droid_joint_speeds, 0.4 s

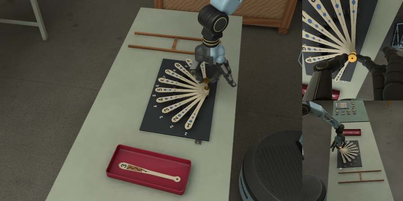R joints 45 29 46 124 -33 40 -149, 576 -57 100, -1 1 -100, -99 12 1, 19, tips 0 -24 176, 30 95 176, 0 19 178, -30 104 173. Torso joints 507. Camera 855 937 1008, -3 -70 -71, -100 8 -4

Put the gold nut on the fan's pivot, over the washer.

[-0.04, 0.05, -0.03, 0.03, -0.10, -0.06, -0.05, 0.97, 0.000, -0.004, 0.002, 0.000, 0.000, 0.000, 0.000, 0.004, 0.002, 0.000, 0.000, 0.000, 0.000]
